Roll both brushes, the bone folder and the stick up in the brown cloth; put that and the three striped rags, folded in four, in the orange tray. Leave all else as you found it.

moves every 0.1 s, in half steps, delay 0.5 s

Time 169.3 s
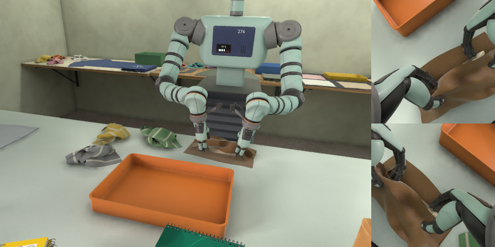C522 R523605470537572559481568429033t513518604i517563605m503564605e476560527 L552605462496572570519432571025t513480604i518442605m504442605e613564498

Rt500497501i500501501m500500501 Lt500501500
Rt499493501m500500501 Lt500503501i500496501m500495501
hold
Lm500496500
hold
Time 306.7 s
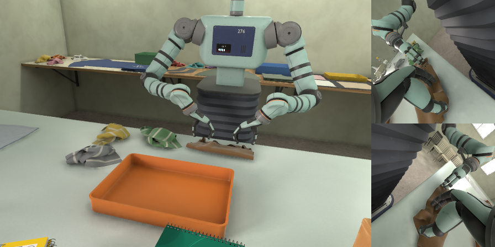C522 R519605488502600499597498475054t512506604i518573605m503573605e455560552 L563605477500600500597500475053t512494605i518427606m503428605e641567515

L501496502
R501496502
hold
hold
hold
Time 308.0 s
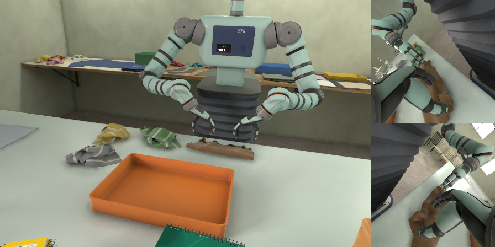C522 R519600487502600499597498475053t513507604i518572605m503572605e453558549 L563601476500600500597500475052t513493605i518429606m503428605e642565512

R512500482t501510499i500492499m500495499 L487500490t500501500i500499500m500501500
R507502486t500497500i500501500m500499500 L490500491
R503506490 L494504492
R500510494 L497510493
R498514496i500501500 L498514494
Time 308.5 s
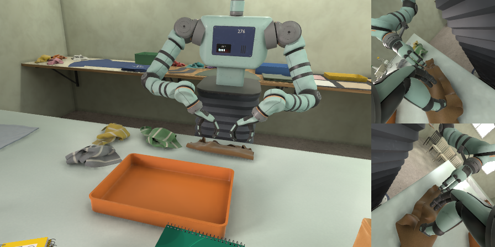C522 R524601481502600500597498474042t513513604i518567605m503568605e457559543 L558601473500600501597500475039t513486605i518435606m504433605e636566508

R499516498e512508504 L499516498
R502514506e512510508 L501516508
R505512517 L503512518
R505510522 L507508523
R505506524 L507506523
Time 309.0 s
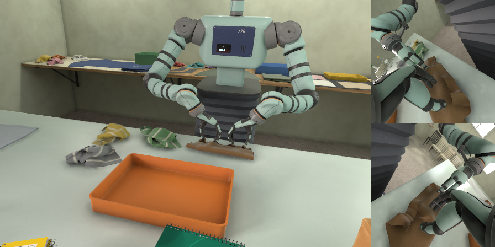C522 R525603477502600500597498475039t513514604i518565605m503566605e460560540 L555603470500600501597500475040t513487605i518435606m504434605e633566506

R506506526 L505508524
R505506524 L505506524
R505508524 L506506526
R508506525 L506506526
R508502525 L506504526e505506522
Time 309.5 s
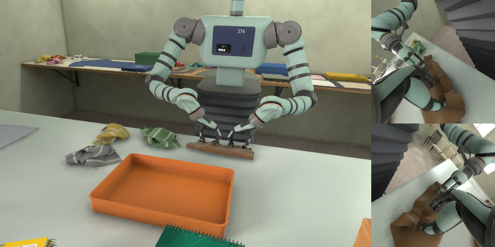C522 R526607479502600500597498475040t513513604i518565605m503566605e462562543 L556607472500600501597500475040t513487605i518434606m504434605e634567510

R506502526 L505502524e505506522
R505500524 L505500524e508504518
R505500522 L507498521e508502514
R505498517 L506498519
R503498514 L503498514
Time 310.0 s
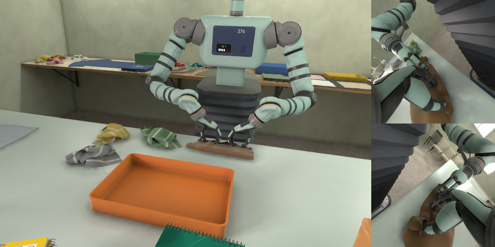C522 R528610486502600500597498475040t513513604i518565605m503566605e461564548 L558610479500600501597500475040t513487605i518434606m504434605e636568515

R502498510 L501498508
hold
hold
hold
hold
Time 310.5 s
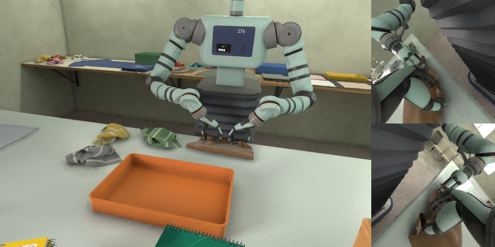C522 R529611492502600500597498475040t513513604i518565605m503566605e461565552 L559611484500600501597500475040t513487605i518434606m504434605e638569520

hold
hold
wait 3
L503496501
R496496506 L507496501
R491496510 L513496501497500499500
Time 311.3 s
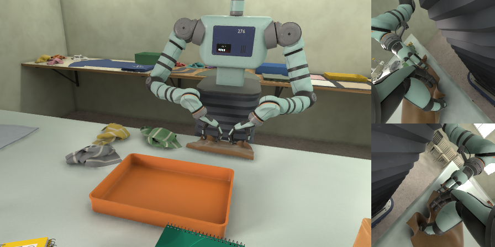C522 R530611493502600500597498475040t513513604i518565605m503566605e461565553 L559611485500600501597500475040t513487605i518434606m504434605e639570521

R486496514 L520496501
R481494517 L525496498
R473494518500502500500 L533494495500498500500
R466492518500504500500 L536492494500496500500
R466488512500508500500e483492527 L531488492500490500500
R469482504501514502500t500497500i500503500m500503500 L523482488500486500500t500503500i500497500m500498500
R473472492501524502500t500492500i500509500m500508500 L517472482500478500500t500508500i500492500m500492500e510498509
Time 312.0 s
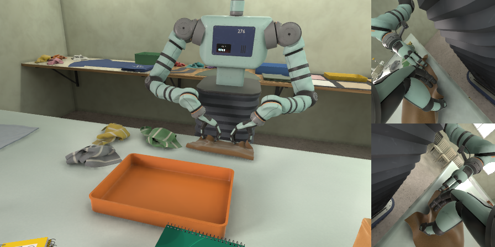C522 R528610494502600500597498475040t513513604i518565605m503566605e459564555 L562610485500600500597499475040t513487605i518434606m504434605e641569521

R473466481501530502500t500487500i500514500m500513500 L510464477500470500500t500513500i500487500m500487500e504502509
R475466476501534502500t500483500i500516500m500516500 L504466472500466500500t500517500i500484500m500483500
R480470473501536502500t500483499i500515499m500516500 L500470474500464500500t500517499i500485499m500483500
R488478477499534503500 L497478477498466501500i500490498
R494484481498530501500 L494484481498470501500
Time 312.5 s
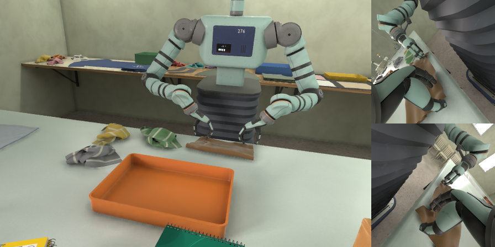C522 R519608498501600500595499468041t513512604i518566605m503566605e454562561 L570608483500600500598500482041t513487605i518434606m504434605e647566523

R498488484500530500500 L495488483500470500500
R495490483500532500500 L496490484500468500500
R496492484498532501500 L494490485498468501500e475514519
R497492486498530501500 L494492485497470499500e471516518
R497490486498530501500 L494492485499470498500
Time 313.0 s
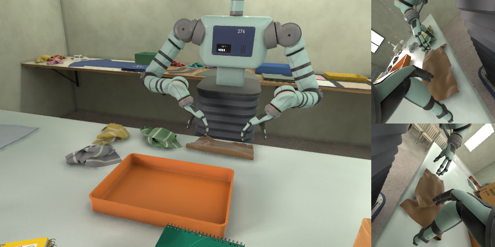C522 R513600491500600500580500440081t513491604i518588605m503588605e453561563 L571600475500600500599500513080t512509604i518412605m503412606e647567525

R497492486500532500500e535520507 L494492485500468500500
R497494488500532500500 L494492485498468501500
R497494488499530503500 L493494488497470499500
R498494490499530503500 L494494490500470500500
R499494492498530501500 L494496490500470500500
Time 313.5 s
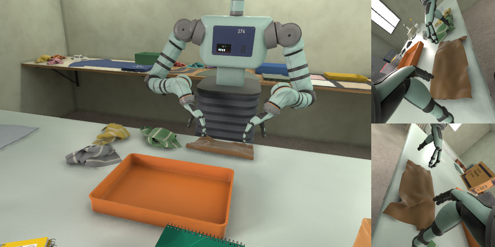C522 R512598486500600500559500419081t513489603i518589604m503589605e458565564 L570598470500600500591500542080t512511603i518414605m503410605e642570528

R499496492500528500500 L494496490497472499500
R499498492500528500500 L494498492497472499500
R499504492498530501500 L494504492500470500500e475506508
R501508493498532501500 L492508492500470500500e487502499
R504512494500532500500 L492512492498468501500e491502495
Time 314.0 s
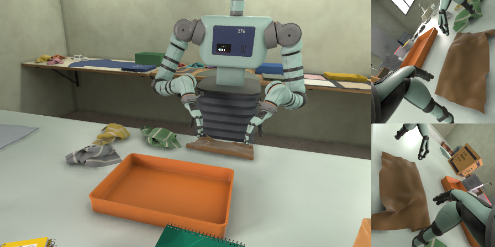C522 R511597482500600500533500405081t513489603i518589604m503589605e468570566 L568597466500600500575500567080t512511603i518414605m503410605e634573532

R506516493501532502500 L492516492498468501500e493500494
R504518494499530503500e527506498 L493518494500470500500e492500492
R505518496498526501500e508500492 L494518496499474498500e494500492
R503514497500520500500e501500491 L494514496499480498500e496500491
R501508497500514500500e501500491 L495508498500486500500e497500493
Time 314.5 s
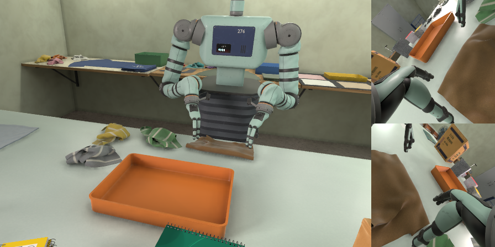C522 R511598480501600500504500400081t513489603i518589604m503589605e478574567 L566598463500600500553500585080t513511603i518414605m503410605e626575534

Re500500496 L498502501500492500500e499500498
R501498502498502501500 L501498502
hold
hold
hold
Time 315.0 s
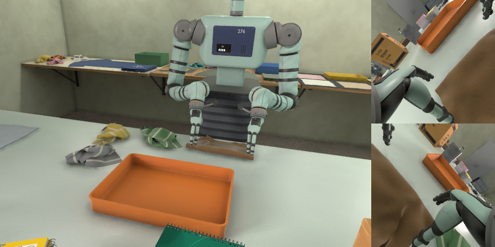C522 R512603478500600500478500402081t513489603i518589604m503589605e485575565 L564603461501600500529500596080t513511603i518414605m503410605e624575532

hold
hold
hold
hold
hold
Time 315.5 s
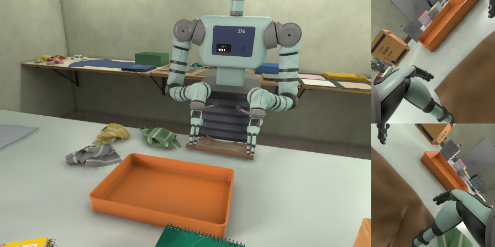C522 R512604477500600500475500403081t513489603i518589604m503589605e485575565 L564604461501600500525500597080t513511603i518414605m503410605e624575532

hold
hold
hold
hold
hold
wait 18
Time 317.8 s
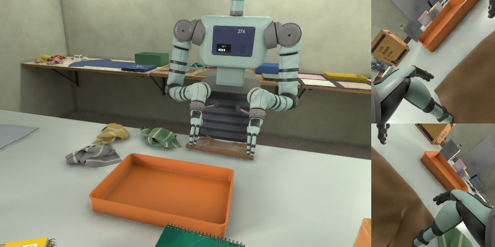C522 R512604477500600500475500403081t513489603i518589604m503589605e485575565 L564604461501600500525500597080t513511603i518414605m503410605e624575532

hold
hold
hold
hold
hold
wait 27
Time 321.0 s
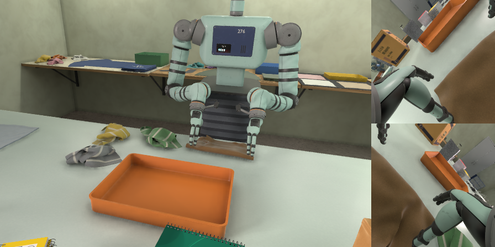C522 R512604477500600500475500403081t513489603i518589604m503589605e485575565 L564604461501600500525500597080t513511603i518414605m503410605e624575532

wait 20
R500502500 L500502500
R500508500 L500508500498500501500
R499514498 L500512500
R499516498 L498516501
R499516498 L497518499
R500516500 L497516499499500503500
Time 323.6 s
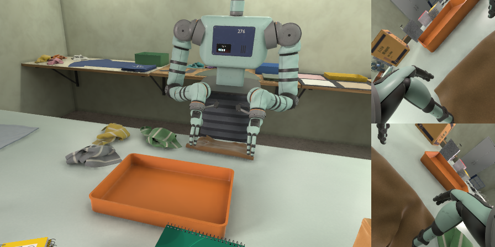C522 R512604477500600500475500403081t513489603i518589604m503589605e485575565 L564604461501600500525500597080t513511603i518414605m503410605e624575532

R500512500 L500512500
R500508500 L501508502
hold
L500498500
hold
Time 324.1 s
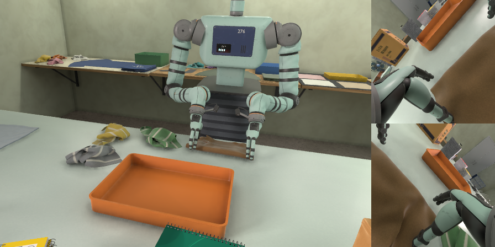C522 R512609477500600500475500403081t513489603i518589604m503589605e484575565 L563609460500600499525501597080t513511603i518414605m503410605e625575531

R501498502
hold
hold
hold
hold
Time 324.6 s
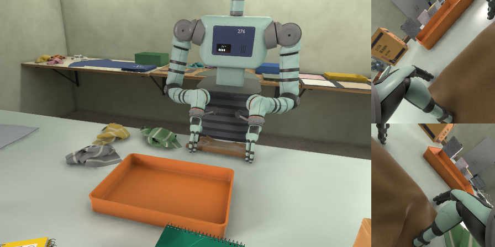C522 R512611476500600500475500403081t513489603i518589604m503589605e484575565 L563611460499600499525501597080t513511603i518414605m503410605e626575531

hold
L501498502
R501500502 L501500502
R501502502
R501502502
R498502501 L501498502
R498502501 L501500502
Rm500501500
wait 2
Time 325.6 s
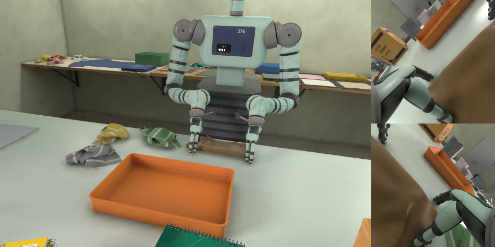C522 R512612476500600500475500403081t513489603i518589604m503589605e484575565 L563611460499600499525501597080t513511603i518414605m503410605e626575531

hold
hold
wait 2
Rt500505501i500499500m500500501 Lt500497501i500499500m500504500
Rt500503501i500497501m500497500
Rt500505501i500496501m500495500 Lt500494501i500502500m500504500
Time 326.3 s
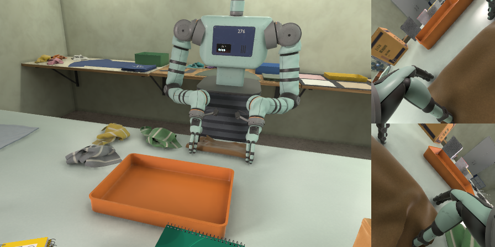C522 R512612476500600499475499403081t513489603i518589604m503589605e483575565 L563612460499600499525501597080t513511603i518414605m503410605e626575531

Ri500496501 Lt500494501i500501500m500501500
Rt500504501m500499500 Lt501483503i500507502m500504501
Rt500515502i500493501m500496501 Lt501472501i499516503m500509501
Rt500525502i499487502m500492501 Lt502464498i499522502m500513500
Rt501537498i499478501m500487500 Lt502465494i499521500m500511499
Rt502538494i499477499m500487500 Lt502472490i500519495m500516497
Rt503529492i500483497m500490499 Lt502480491i500522492m500521497
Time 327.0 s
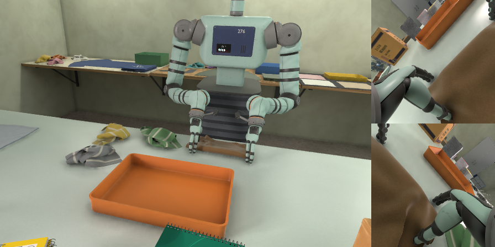C522 R511612476500600499475499403080t513493604i518584606m503587605e483575565 L563612460499600499525501597078t512506604i518416606m504414605e626575531

Rt503525488i500476491m500477496 Lt500493497i500514494m500518498
Rt501508497i500484495m500482498 Lt499505503i501503499m500508500
Rt499495502i500496498m500491499 Lt499508504i501500500m500501501
Rt499490504i501501501m500500501
Rt499486505i501506502m500505502 Lt500509503i500495501m500496501
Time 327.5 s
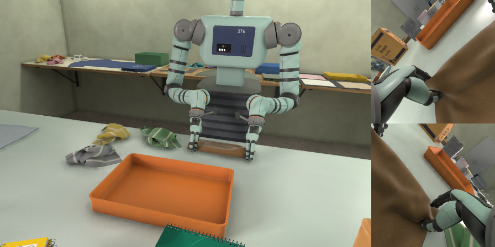C522 R512612476500600500475500403032t513525605i517564607m503575605e483575565 L563611460499600499525501597017t514465601i517441607m504430605e626575531

R501498502t499478504i501515503m500512502 Lt499519503i500485502m500487502
Rt499473503i500523502m500517502 Lt500528502i500478501m500480501
Rt500474501i500521500m500517500 Lt500527501i500481500m500483500
Rt500478499i500517499m500510500 Lt500524499
Rt500483498i500507499m500506499 Lt500517498i500495500m500496500
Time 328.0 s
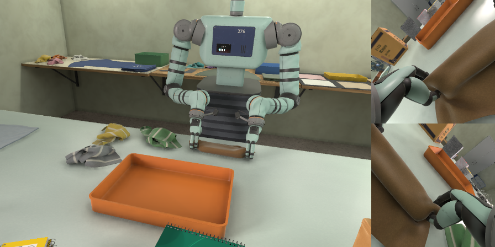C522 R511612476500600500475500403006t514535601i517551603m503557604e483575565 L563612460499600499525501597007t513466602i518448604m504445604e626575531

Rt500489498i500501500 Lt500511498
Rm500504500
Rt501500500 Lt500498500
Rt500504501i500498500m500500501 Lt500495501i500501500m500502500
Rt500509501i500496500m500497501 Lt500491501i500503500m500503500
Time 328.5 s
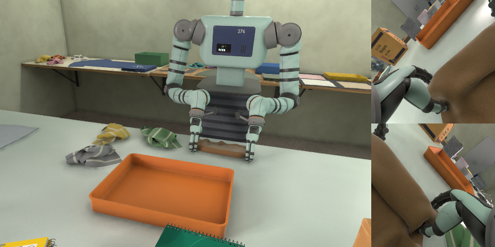C522 R512612476500600500475500403059t513505605i518576605m503575605e483575565 L563612460499600499525501597058t513496605i518425605m503425605e626575531

Rt500508501 Lt500494501i500501500m500501500
Rt500505501m500498500 Lt501484501i500508500m500505500
Rt501515501i500491500m500494500 Lt502471498i499518499m500510499
Rt501527498i499484499m500489499 Lt502464494i499523497m500513498
Rt502534495i499480498m500488499 Lt500507500i500494500m500497500
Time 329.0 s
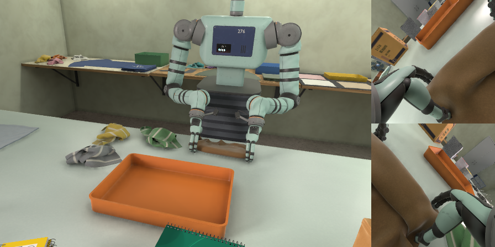C522 R512612476500600499475499403069t513496603i518577605m503577605e483575565 L563612460499600499525501597067t513503603i518423605m503424605e626575531

Rt500495499i500507500m500503500
Rt500480501
Rt499473501i501519501m500509501 Lt499515500
Rt500480499i501511499 Lt500510499
Rt500486498i500503500m500501500 Lt500507499
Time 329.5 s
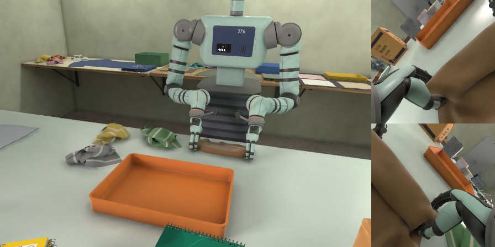C522 R512612476500600500475500403046t513510605i518566605m503571605e483575565 L563612460499600499525501597025t514476603i517441605m503434604e626575531

Ri500499500
Rt500504501
Rt500509501i500498500 Lt500499500
Rt500508501i500495500m500497500 Lt500495501i500503500m500503501
Rt500507500 Lt500493501
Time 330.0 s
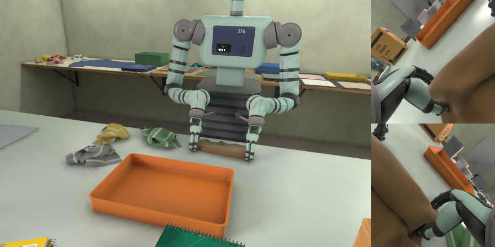C522 R512612476500600500475500403060t513502604i518575605m503573605e483575565 L563612460499600499525501597057t512496605i517427605m503427605e626575531

Rt500507500 Lt500495501i500501500m500501500
Rt500510500i500494500m500498500 Lt501483499i500509499m500505499
Rt501522499i500486499m500494500 Lt502469495i500518498m500510498
Rt500503501i500500501m500500501 Lt503461490i500524495m500514497
Lt502472491i500519495m500514497
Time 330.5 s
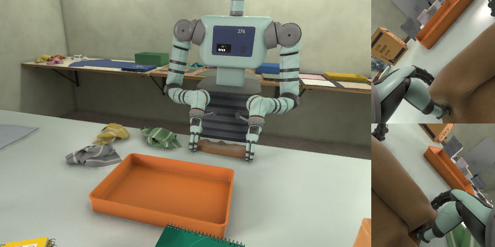C522 R512612476500600500475499403060t513501604i518573605m503573605e483575565 L563612460499600499525501597059t512499604i517427605m503427605e626575531

Rt500492500i500507500 Lt501490497i500509498m500511499
Rt501496501i500502500m500498500 Lt500502502i500502501m500506501
Rt501498500i500500499 Lt499507503i500499501m500500502
Ri500498500m500497500 Lt499516504i500491502m500492502
Lt499522504i500484502m500487502
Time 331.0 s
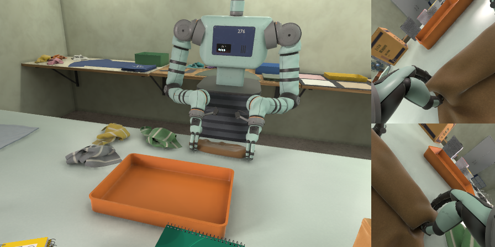C522 R512612476500600500475500403038t512515604i518563605m503568605e483575565 L563612460499600499525501597016t514470601i518445603m503437604e626575531

Rt501504500i500497500 Lt499520503i500485502m500488501
Rt501512499i500493499m500496499 Lt499515501m500492500
Rt501518498i500490499m500494499 Lt500511500i500496500
Rt501514498i500493499 Lt500508500
Rt500506499m500496500
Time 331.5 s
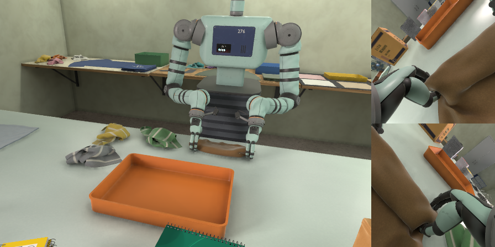C522 R512612476500600500475500403046t512510605i518568605m504568605e483575565 L563612460499600499525501597010t514469602i518448604m503445604e626575531

Rm500497500
Rt500498501 Lt500501500
Rt500498501i500500501 Lt500495500i500503500m500503500
Rt500495501i500502501m500501501 Lt501487499i500507499
Rt499492502i500505501m500503501 Lt502473495i499516497m500508498
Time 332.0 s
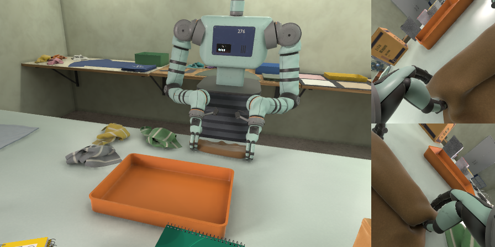C522 R512612476500600500475500403025t513523603i518559604m504563604e483575565 L563612460499600499525501597045t513490604i518433605m503433605e626575531

Rt499491501i500506500m500504500 Lt504462488i499524493m500513497
Rt500491501i500506500m500504500 Lt503472490m500512497
Rt500491501i500503500 Lt501490497i500508498m500508499
Rt500492500 Lt499501502i500503501m500503501
Rt500493500 Lt499504503i500501501m500500502
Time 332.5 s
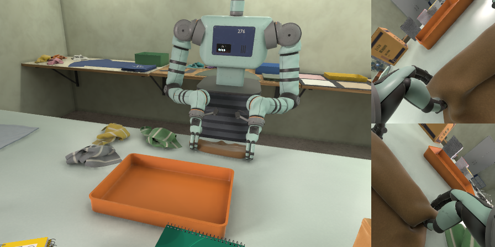C522 R512612476500600500475500403024t513523603i518559605m504560605e483575565 L563612460499600499525501597036t513485604i518437605m503435605e626575531

Rt500500501i500496500m500497500 Lt499504502
Rt501512499i500494500 Lt499508502i501496501m500497501
Rt502526494i499485497m500493498 Lt499513503i501491502m500493501
Rt504538485i499478493m500488496 Lt499514503i501489502m500492501
Rt503527489i500483494m500489497 Lt500511502
